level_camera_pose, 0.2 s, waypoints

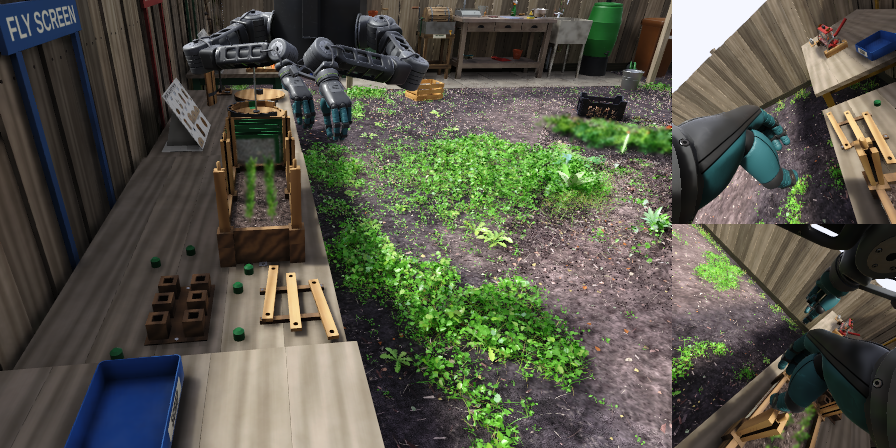R -93 416 1440, 2 100 -6, 47 -6 -88, 39, tips 15 20 124, 24 74 125, 7 74 125, -10 40 66. L 2 390 1244, 5 99 -9, -45 10 89, 40, tips 15 -19 124, 24 -74 125, 6 -74 125, -10 -40 66. Base. Camera 1481, 1 47 88, 100 -2 0
R477604610502600494547494412039t500500500i500500500m500500500r500500500 L500597561505599491455510589040t500500500i500500500m500500500r500500500 B500500500

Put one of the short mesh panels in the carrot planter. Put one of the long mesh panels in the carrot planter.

L500598561 B464486488
